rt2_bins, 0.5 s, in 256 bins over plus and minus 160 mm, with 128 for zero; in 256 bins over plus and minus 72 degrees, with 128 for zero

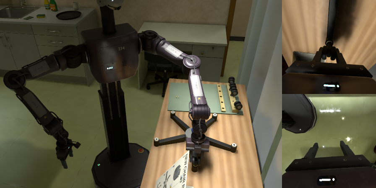R 286 -382 2, 0 0 -100, 86 -50 0, 75. L 632 234 89, 14 -8 -99, 50 87 0, 41. Base. Camera 1352 -314 1127, -77 28 -58, 37 93 -4

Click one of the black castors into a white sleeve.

0 128 128 128 128 128 128 81 128 128 116 128 128 128 183 128 128 128
